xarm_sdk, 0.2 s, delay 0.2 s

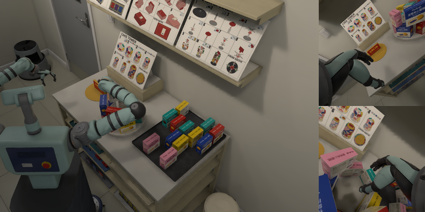R 476 -373 255, 17 12 -98, 58 -82 0, 60, tips 13 3 105, 18 76 105, 3 76 105. L 613 108 255, -14 -12 -98, -65 76 0, 61, tips 12 -3 104, 18 -76 105, 3 -76 105. Base. Camera -842 -600 1417, 72 -2 -69, -2 -100 1
right.set_servo_cartesian([476.3, -373.1, 255.3, 179.9, -12.3, 35.4])
right.set_gripper_position(636)
right.move_thumb(13.0, 2.9, 104.6)
right.move_index(17.7, 75.7, 105.5)
right.move_middle(3.2, 75.9, 105.4)
left.set_servo_cartesian([613.3, 108.5, 255.1, 180.0, -10.9, -139.4])
left.set_gripper_position(639)
left.move_thumb(12.3, -2.6, 104.2)
left.move_index(18.1, -75.7, 104.9)
left.move_middle(2.9, -75.9, 105.0)
base.move(0.0, 0.0, 0.0)

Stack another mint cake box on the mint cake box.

right.set_servo_cartesian([442.2, -484.4, 237.8, 179.7, -15.0, 11.3])
right.set_gripper_position(639)
right.move_thumb(13.0, 3.0, 104.6)
right.move_index(17.6, 75.8, 105.4)
right.move_middle(3.2, 75.7, 105.4)
left.set_servo_cartesian([613.3, 108.4, 255.1, 180.0, -10.9, -139.4])
left.set_gripper_position(641)
left.move_thumb(12.4, -1.8, 104.0)
left.move_index(18.1, -76.1, 104.9)
left.move_middle(3.0, -76.3, 105.0)
base.move(0.1, 0.0, 0.0)
